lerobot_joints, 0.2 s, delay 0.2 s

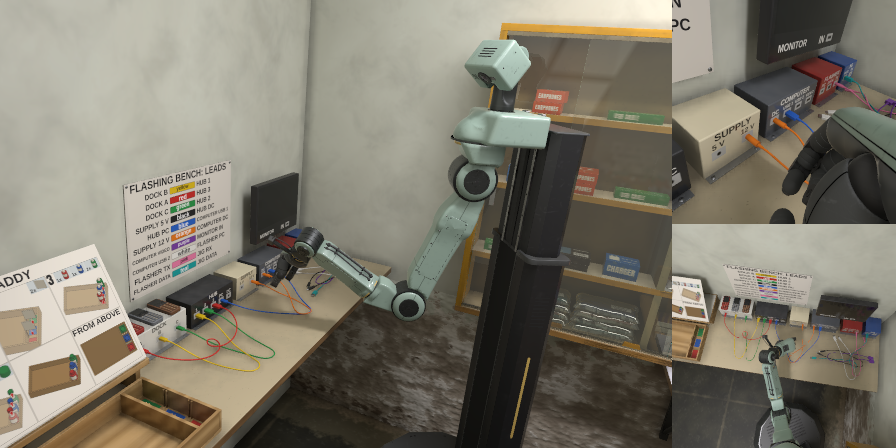R joints 9 13 111 -37 -96 85, 607 -209 111, 43 -7 -90, -15 -99 0, 6, tips 22 38 128, 24 74 130, 8 52 90, -13 48 79. Torso joints 604. Base. Camera 603 1286 817, -12 -94 -31, -99 10 7
{"j1.pos": 9.1, "j2.pos": 13.1, "j3.pos": 110.7, "j4.pos": -37.1, "j5.pos": -96.0, "j6.pos": 84.8, "grip.pos": 5, "thumb_x.pos": 22.0, "thumb_y.pos": 38.3, "thumb_z.pos": 128.4, "index_x.pos": 23.7, "index_y.pos": 74.5, "index_z.pos": 130.5, "middle_x.pos": 7.9, "middle_y.pos": 52.4, "middle_z.pos": 89.7, "ring_x.pos": -13.4, "ring_y.pos": 48.0, "ring_z.pos": 79.4, "t1.pos": 603.7, "forward.pos": 0.0, "left.pos": 0.0, "turn_left.pos": 0.0}

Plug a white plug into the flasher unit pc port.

{"j1.pos": 9.1, "j2.pos": 13.1, "j3.pos": 110.7, "j4.pos": -37.2, "j5.pos": -96.0, "j6.pos": 84.8, "grip.pos": 6, "thumb_x.pos": 21.9, "thumb_y.pos": 37.7, "thumb_z.pos": 129.0, "index_x.pos": 23.5, "index_y.pos": 74.4, "index_z.pos": 130.4, "middle_x.pos": 7.8, "middle_y.pos": 52.7, "middle_z.pos": 89.1, "ring_x.pos": -13.6, "ring_y.pos": 48.4, "ring_z.pos": 79.2, "t1.pos": 603.7, "forward.pos": 0.0, "left.pos": 0.0, "turn_left.pos": -12.0}
